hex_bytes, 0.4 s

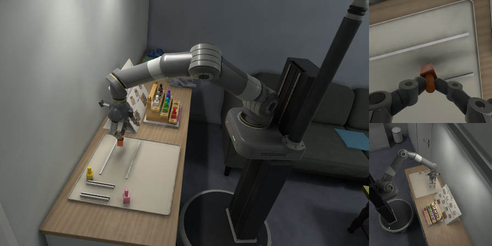R -201 767 967, 1 100 4, 38 -5 92, 9, tips 0 -18 175, 30 108 170, 0 14 178, -30 106 172. Base. Camera 1687, 8 57 82, 99 -13 0

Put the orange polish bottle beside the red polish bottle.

710CEA6C08077FA851FFF8008008008007BD8218008008008007F080D800800800
